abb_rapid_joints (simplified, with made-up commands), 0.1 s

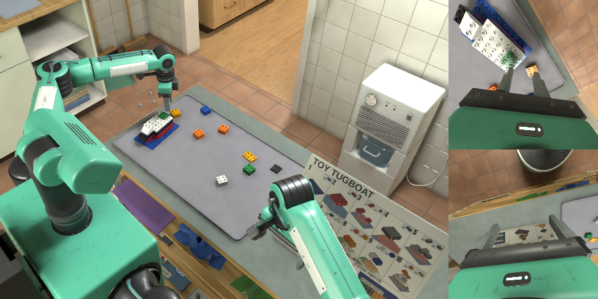R joints 100 65 -77 131 -72 103 -111, 405 -276 255, 0 0 -100, 0 100 0, 110. L joints 91 58 -97 76 92 -84 -28, 657 490 92, -1 -1 -100, 71 70 -1, 43. Torso joints 598. Base. Camera -74 -566 1158, 49 50 -72, 72 -69 1
T_ROB_R: MoveAbsJ [99.5,64.9,-77.0,131.2,-72.4,103.4,-111.2], v10, fine, tool0;
T_ROB_R: g_MoveTo 110.0;
T_ROB_L: MoveAbsJ [91.0,58.4,-97.0,75.7,92.4,-84.2,-28.2], v10, fine, tool0;
T_ROB_L: g_MoveTo 42.6;
Set_torso [597.8];
Set_base [0.0,0.0,0.0];

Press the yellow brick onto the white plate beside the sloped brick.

T_ROB_R: MoveAbsJ [99.1,65.0,-77.2,131.5,-72.9,103.0,-111.2], v20, fine, tool0;
T_ROB_L: MoveAbsJ [90.6,57.3,-97.1,73.4,92.7,-83.3,-20.5], v100, fine, tool0;
Set_torso [601.9];
Set_base [-0.2,0.0,0.0];
